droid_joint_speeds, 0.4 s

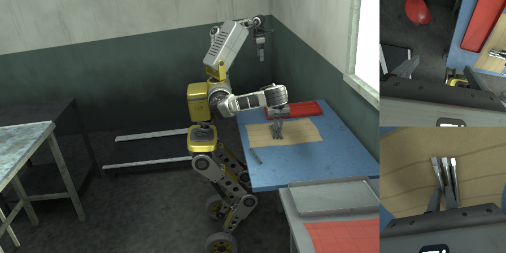R joints 114 35 -115 124 -79 70 -7, 339 -109 32, 0 0 -100, -100 -1 0, 14. L joints -2 131 33 105 -41 102 -146, 312 294 309, 0 0 -100, 0 -100 0, 110. Torso joints 336. Base. Camera 77 -1657 897, -12 88 -46, 99 5 -15

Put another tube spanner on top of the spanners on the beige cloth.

[0.00, 0.00, 0.00, 0.00, 0.00, 0.00, 0.02, 0.69, 0.00, 0.00, 0.00, 0.00, 0.00, 0.00, 0.00, 0.00, 0.000, 0.000, 0.000, 0.000]
